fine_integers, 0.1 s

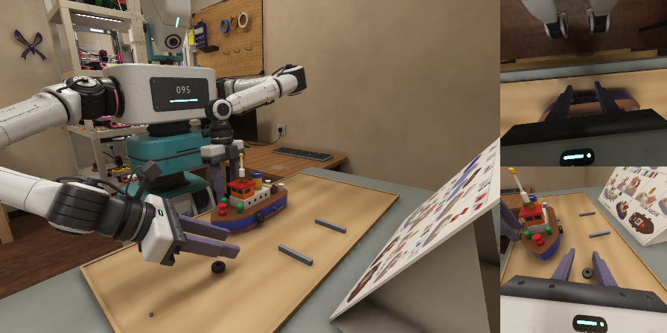R 509 -171 876, 25 81 -53, 92 -37 -14, 44. L 324 8 860, 10 0 -100, -3 100 0, 55. Base. Camera 837 -450 1161, -65 70 -29, 74 67 -3
50890,-17102,87616,-19560,-12146,-9543,4354,32359,817,86026,-404,30426,-14,5456,0,0,0

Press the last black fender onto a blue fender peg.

51094,-19605,87299,-18243,-12826,-11367,4353,32364,818,86019,-406,30424,5,5456,-11,-2,-1
